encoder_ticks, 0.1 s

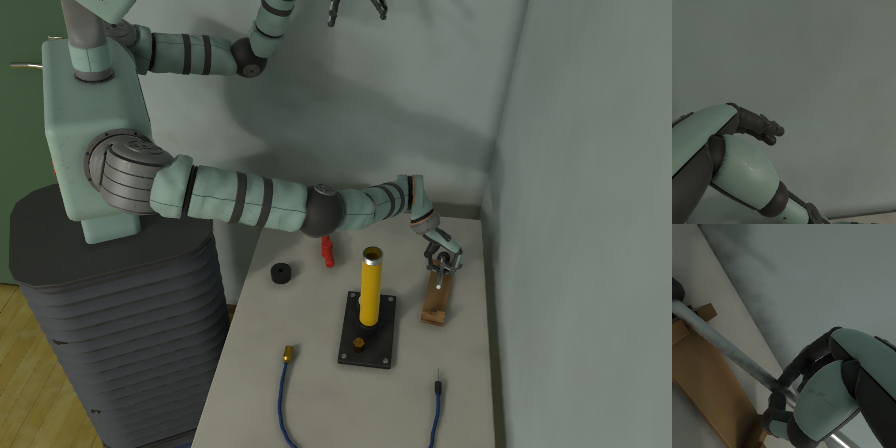R joints 72 31 -82 47 69 -90 100, 625 -304 815, -23 -33 -91, 81 -58 0, 0, tips 15 28 90, 16 45 92, 6 37 56. L joints 76 13 1 95 91 -109 88, 523 -23 1300, -13 -80 -59, -94 28 -18, 81, tips 13 10 103, 18 -89 104, 3 -90 105. Torso joints 271. Base. Camera 96 -1040 1799, 26 68 -69, 94 -35 0
2865,2402,1111,2581,2832,1019,3185,0,15,28,90,16,45,92,6,37,56,2909,2202,2056,3127,3087,808,3049,81,13,10,103,18,-89,104,3,-90,105,271,0,0,2048

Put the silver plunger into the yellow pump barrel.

2900,2378,1133,2555,2857,978,3171,0,16,34,88,17,40,88,6,37,54,2909,2202,2056,3127,3088,808,3049,81,13,10,103,18,-89,104,3,-90,105,271,0,0,2048
